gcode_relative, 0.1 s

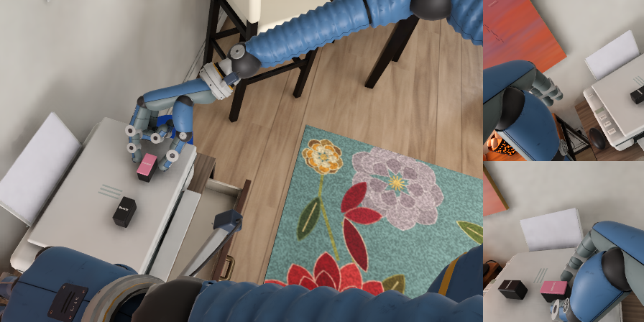R 868 -194 900, -1 77 -64, 100 1 0, 21, tips 27 43 197, 28 109 199, 10 70 118, -19 65 105. L 770 166 1112, 0 0 -100, -100 0 0, 154, tips 26 17 196, 37 -167 198, 7 -168 200, -22 -169 194. Camera 612 220 1701, 6 -51 -86, -95 -29 11

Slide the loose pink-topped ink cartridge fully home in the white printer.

T1 G91 G1 X0.0 Y0.1 Z0.0 A0.0 B0.0 C0.0 S23.8
T1 M100 (thumb) -1.1 -5.9 1.6
T1 M100 (index) -0.8 4.1 1.4
T1 M100 (middle) -0.1 -0.2 1.6
T1 M100 (ring) -0.3 0.0 1.9
T2 G91 G1 X0.0 Y0.1 Z0.0
